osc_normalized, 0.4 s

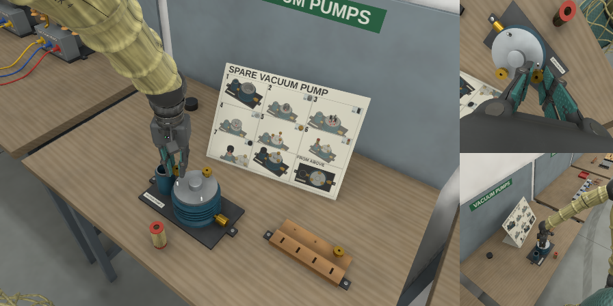R 624 -293 1041, -1 -1 -100, -51 86 -1, 21. Base. Camera 237 -739 1653, 58 42 -70, 60 -80 2

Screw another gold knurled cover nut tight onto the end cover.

[-0.043, -0.027, -0.017, 0.000, 0.000, 0.000, 1.00, 0.000, 0.000, 0.000]
